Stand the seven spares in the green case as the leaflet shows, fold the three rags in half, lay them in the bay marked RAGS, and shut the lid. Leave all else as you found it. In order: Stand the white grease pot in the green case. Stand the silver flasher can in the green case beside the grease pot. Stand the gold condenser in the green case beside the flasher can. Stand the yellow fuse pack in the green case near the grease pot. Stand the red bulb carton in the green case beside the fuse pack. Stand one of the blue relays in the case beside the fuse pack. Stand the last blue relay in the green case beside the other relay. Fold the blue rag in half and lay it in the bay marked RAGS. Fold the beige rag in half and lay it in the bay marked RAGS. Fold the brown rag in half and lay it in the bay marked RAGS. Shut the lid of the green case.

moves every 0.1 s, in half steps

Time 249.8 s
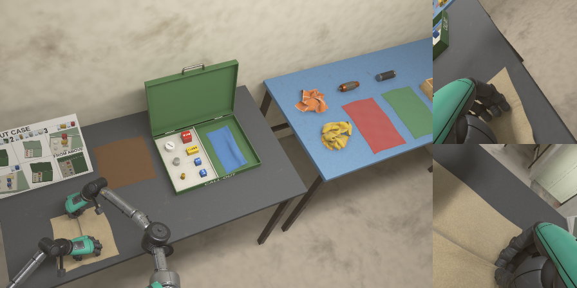C556 R398909412494600499407494464000t516544622i521557625m504554625r488551622l472553610e485861372 L418909366501600500407501464052t514487624i521420625m504420625r487420622l472417609e352861288

hold
L498510499
Lt501500501i499499500
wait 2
L500510500t501498500i500501500r500503500l500504500
Lt501491499i500504500m500502500r500505500l500506500
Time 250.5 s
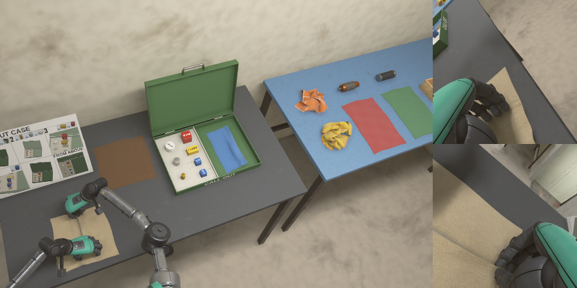C556 R398909412494600499407494464000t516544622i521557625m504554625r488551622l472553610e485861372 L418909366500600500407500464052t514487625i521420625m504420625r487421622l472420609e352861288

L502510501t501485498i500508499m500504500
L504508500t502481497i500509499r500503500
Lt502481497i500510499m500504499r500503500l500502500
L504508500t501486497i500508499m500506499r500504500l500504500
Lt500493499i500508499m500506500r500506500l500506500
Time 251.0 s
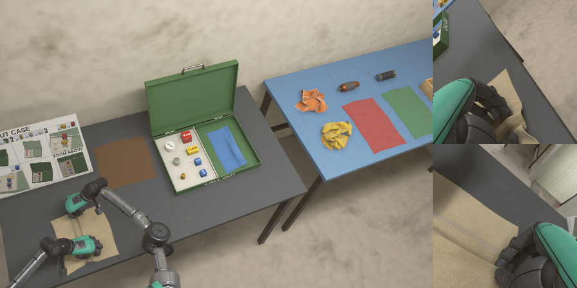C556 R398909412494600499407494464000t516544622i521557625m504554625r488551622l472553610e485861372 L419909367501600500407501464024t516467621i521429624m504427624r487428622l472426609e352862289

L500508500t500499501i500505500l500505500
L500508500t500499501i500505500r500504500l500504500
L502510501t500501501m500502500r500504500l500504500
L502510501m500502500r500504500l500504500
Lt500502500
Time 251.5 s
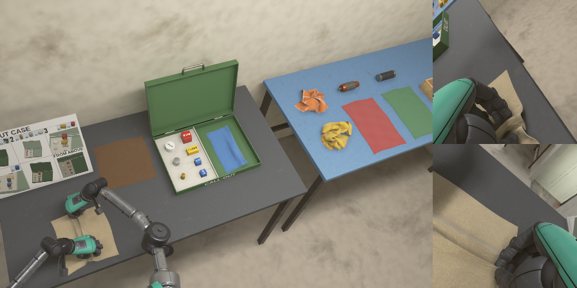C556 R398909412494600499407494464000t516544622i521557625m504554625r488551622l472553610e485861372 L420909367501600500407501464022t516469623i521433624m504432624r487435622l472433609e353862289

L500510500t500502501i500501501m500500501r500502500
Lt499503501i500500501
Ll501501500
L498510499m500500501r500501500l501502500
hold
L498510499500500500500t499503501r500501500
L497508498502500497500r500501500l500501500
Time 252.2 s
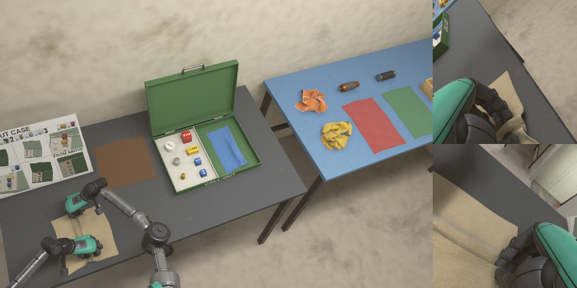C556 R398909412494600499407494464000t516544622i521557625m504554625r488551622l472553610e485861372 L420909367501600501407502464021t516470623i520434625m504433625r487437622l473435609e353862289

L495508497502500494500
L492506497r500498500l500498500
L492506497499500497500t500502501i500501500m500501500r500499500l500499500
L492506497501500498500t500495499i500505499m500503499r500502500l500501500
L490506496501500498500t501490497i500508498m500506498
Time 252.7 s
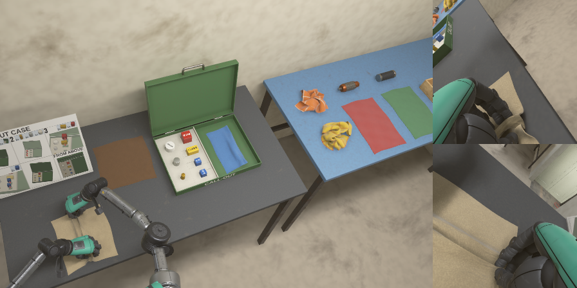C556 R398909412494600499407494464000t516544622i521557625m504554625r488551622l472553610e485861372 L419909367505600502407505464016t516466623i520436625m504434625r487438622l473436609e352863287

L490506496t501488496i500508498m500506498l500502500
L492506497t501490497i500506498r500501500l500502500
L492504497i500505499r500502500l500502500
L490506496i500505499m500502500l500502500
L489506495t500496499i500506499
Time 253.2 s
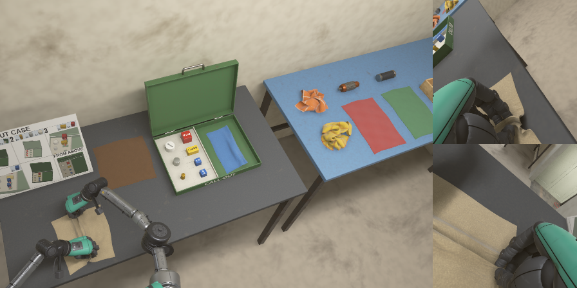C556 R398909412494600499407494464000t516544622i521557625m504554625r488551622l472553610e485861372 L418909366506600502407506464004t516457620i521439624m504438624r487440622l473438609e351863286

L489506495i500507498m500503500r500501500l500501500
L489508495t500496499i500508498r500502500l500502500
L490508496m500503499
Lt500496499i500508498
L492506497m500503499r500501500l500501500
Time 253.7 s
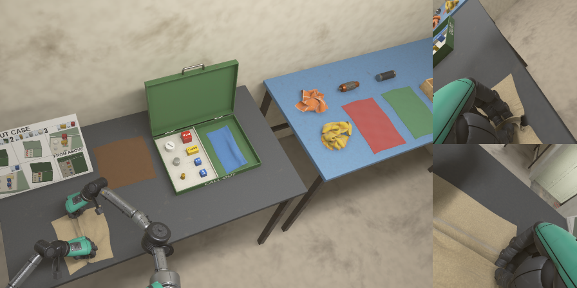C556 R398909412494600499407494464000t516544622i521557625m504554625r488551622l472553610e485861372 L417909366506600502407506464001t516455620i521439625m504440624r487443622l472441609e351864285

Li499509497r500501500
Lr500502500l500501500
hold
Lt501496499i500509498m500503499
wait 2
R499496502 L497504498t501495498i500509497m500503499l500501500
R499492502 L497500498r500501500
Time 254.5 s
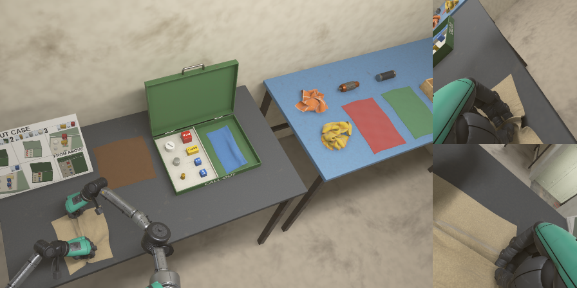C556 R398909412494600499407494464000t516544622i521557625m504554625r488551622l472553610e485861372 L416909366506600502407506464000t516455621i521440625m504441624r487444622l472442609e351863285

R500490500 L497496498
R500488500 L497490498i499509497
R500484500 L498484499
R498478499 L500480500l500501500
R500474500 L500476500m500503499
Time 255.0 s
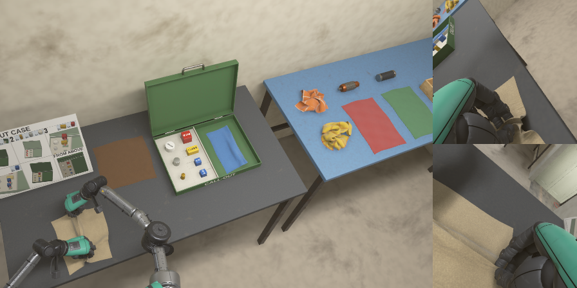C556 R398905412494600499407494464000t516544622i521557625m504554625r488551622l472553610e486859372 L416906365505600502407505464000t516456621i521441625m504442624r487445622l472443609e350862285

R500472500 L500472500
R501468498 L500466500
R501462498 L500462500t501493498
R500456500 L500456500
R500452500501500498500 L503452499499500502500i500509498
